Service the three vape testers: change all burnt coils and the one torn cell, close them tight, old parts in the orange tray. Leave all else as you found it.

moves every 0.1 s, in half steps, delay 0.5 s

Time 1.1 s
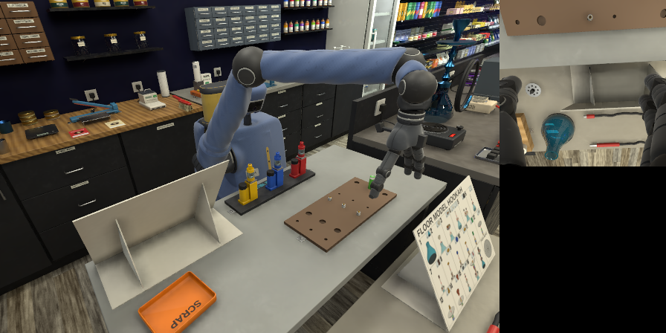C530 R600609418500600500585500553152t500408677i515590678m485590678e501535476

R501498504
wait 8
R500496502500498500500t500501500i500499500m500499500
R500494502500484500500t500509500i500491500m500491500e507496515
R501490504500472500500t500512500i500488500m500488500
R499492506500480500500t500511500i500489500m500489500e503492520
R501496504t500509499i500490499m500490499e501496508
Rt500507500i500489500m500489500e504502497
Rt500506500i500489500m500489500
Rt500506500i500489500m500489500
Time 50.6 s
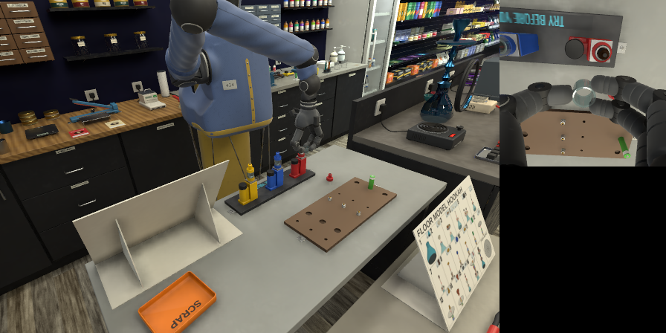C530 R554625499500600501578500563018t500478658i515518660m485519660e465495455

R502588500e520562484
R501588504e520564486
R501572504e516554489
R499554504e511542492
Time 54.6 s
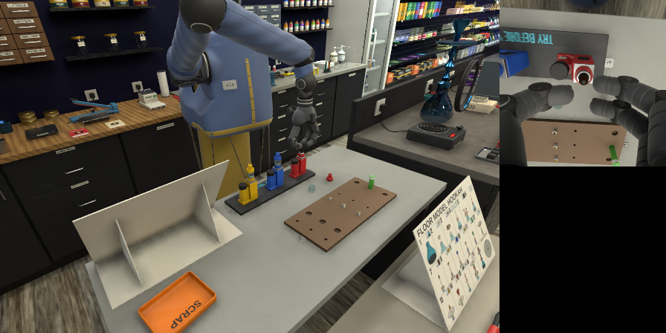C530 R552624515500600500578500563019t500478658i515520660m485520660e471494458

R500520502
hold
R501500504
hold
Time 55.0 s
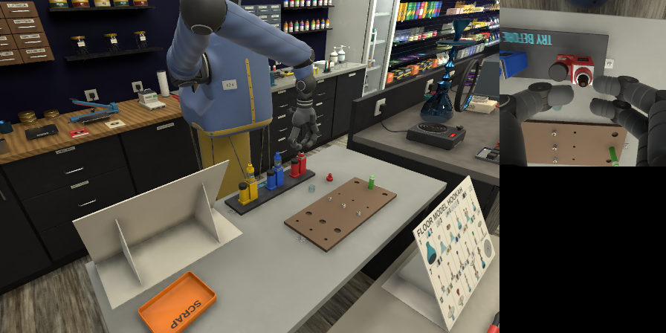C530 R552627515500600500578500563019t500478658i515520660m485520660e473497457

Rt500505500i500495500m500496500
hold
Ri500495500m500495500
Rt500503500i500495500m500495500
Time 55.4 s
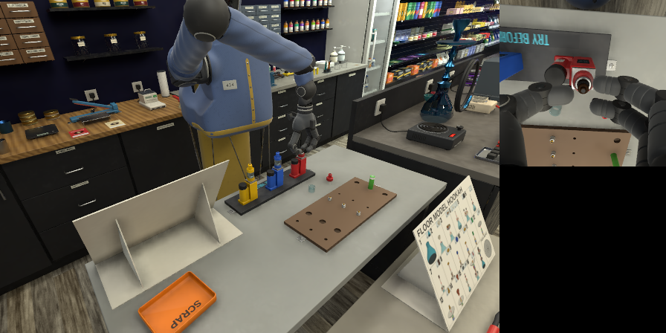C530 R552630515500600500578500563019t500478658i515520660m485520660e473499456

Rt500503500i500495500m500496500
Rt500503500i500495500m500495500
Rt500498500i500501500m500495500
Ri500501500
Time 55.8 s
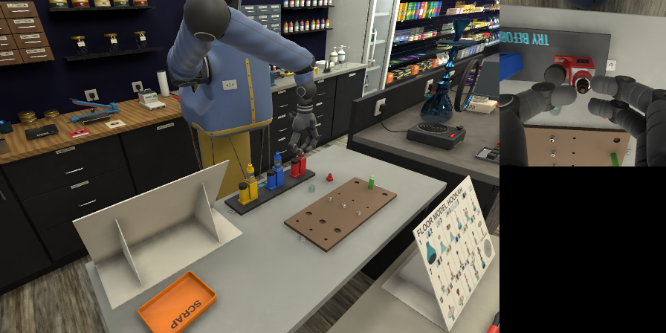C530 R552630515500600500578500563011t500483658i515516660m485516660e473499457

Rt500500499i500499499m500501500
Rt500503499i500497499m500501500
hold
hold
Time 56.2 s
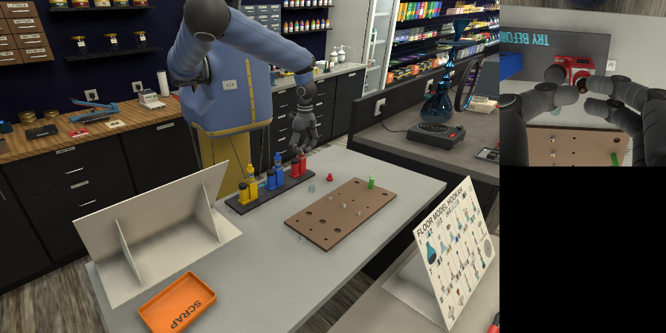C530 R552630515500600500578500563005t500484659i515513661m485511660e473499457

R501484504
R500472500i500497499m500499500e486480502
R496468489e478478502
R492474475500498500500e466486494
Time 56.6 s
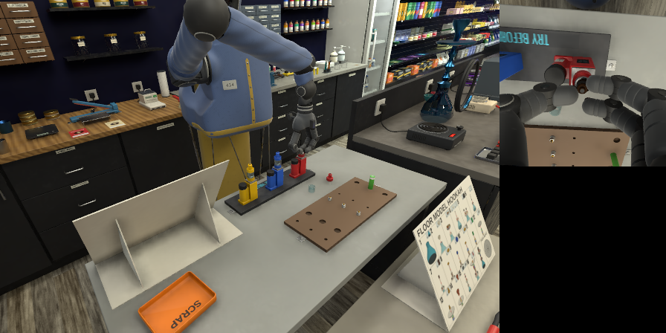C530 R552630515500600500578500563005t500484658i515513660m485510660e473499457

R483484450e451496484
R477496425e437502478
R472504409e429508476
R469506402500498500500e427510476
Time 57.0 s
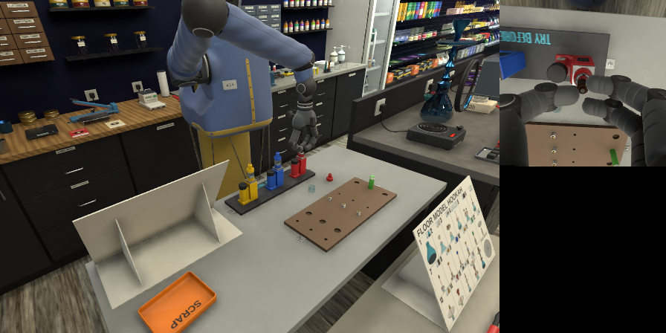C530 R552626514500600500578500563004t500484658i515513660m485510660e471495457

R469506402
R466506400498498500500
R469508402498498500500
R468508400498498500500e445508489
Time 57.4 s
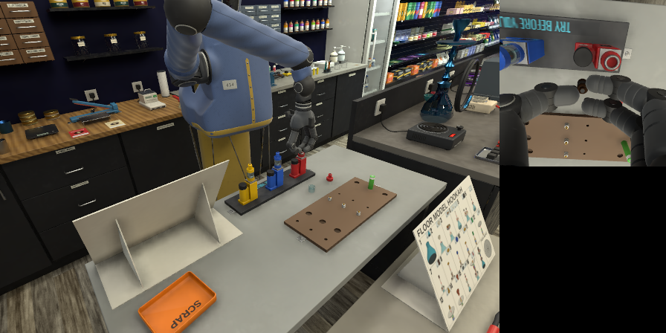C530 R547625499500600500577499564004t500484658i515513660m485510660e458494453

R468506400498498500500
R468506400498498500500
R466508400498496500500
R466508398e462510494
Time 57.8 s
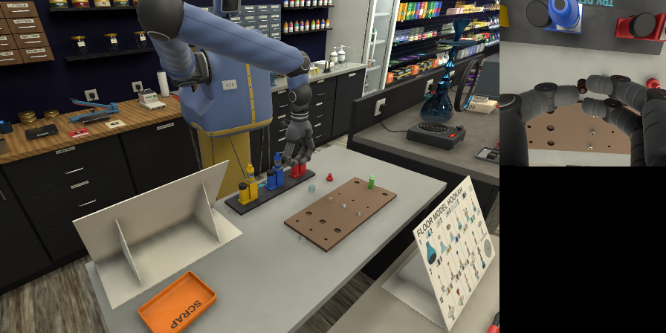C530 R539627474500600501576499565004t500484658i515513660m485510660e443497449

R466506398498498500500e467508496
R469506402498498500500e471512495
R465506403498498500500e473514495
R459506404498496500500e473514495
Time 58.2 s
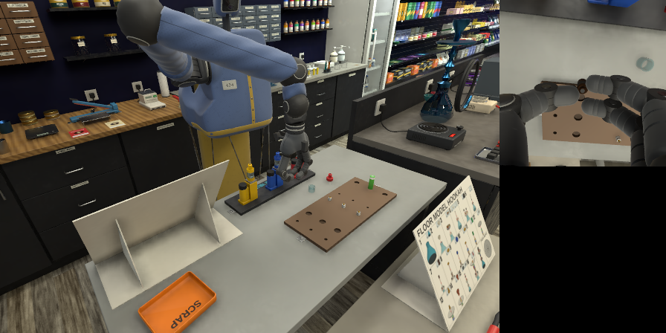C530 R531629451500600501574499567004t500484658i515513660m485510660e432499447

R451506405e469512495
R446508410498498500500e464518494
R438506415498498500500e453540488
R431506421498498500500e449542489
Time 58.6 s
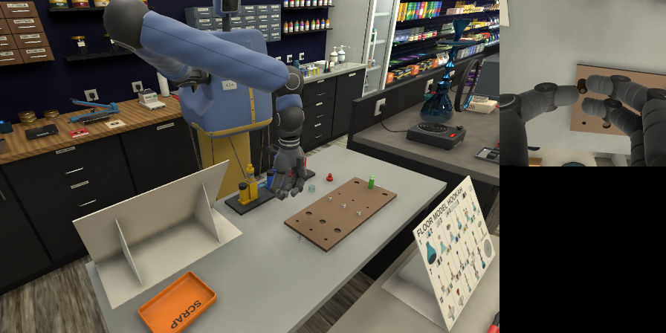C530 R525631432500600501573499568004t500484658i515513660m485510660e425501446

R424508426498496500500e453526496
R421508431e455516500
R416506438496498501500e454512502
R413506442498498500500e450516503
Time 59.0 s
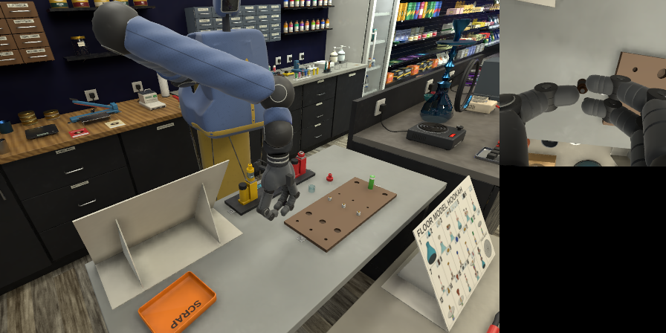C530 R511633409500600501572499570004t500484658i515513660m485510660e417505445

R411504443498498500500e443538498
R409506445498498500500e445542497
R407508445498496502500e456528502
R411506446e466516504
